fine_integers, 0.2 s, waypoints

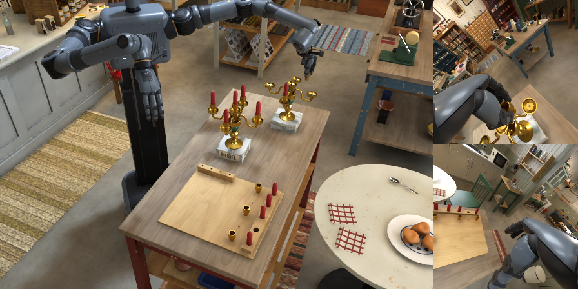R 606 -25 424, 0 0 -100, 100 0 0, 96, tips 17 -13 122, 29 106 123, 6 107 125, -18 107 121. L 408 715 331, 1 0 -100, 67 -74 0, 19, tips 17 -28 123, 25 -63 125, 6 -64 125, -13 -42 56. Base. Camera 1791 -179 1205, -74 24 -63, 31 95 0
60603,-2480,42395,22211,22212,-7,9600,1686,-1274,12192,2906,10598,12349,560,10701,12461,-1797,10681,12108,40790,71502,33121,29291,11335,179,1884,1677,-2817,12336,2497,-6314,12456,560,-6388,12459,-1350,-4217,5637,0,0,0

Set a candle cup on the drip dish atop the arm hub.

60644,-2503,42376,22207,22209,0,9600,1682,-1267,12195,2905,10593,12351,560,10697,12462,-1797,10676,12109,40842,71465,33143,29296,11335,172,433,1851,-4411,11860,2406,-5542,12224,560,-5498,12125,-1332,-4183,5707,0,0,0
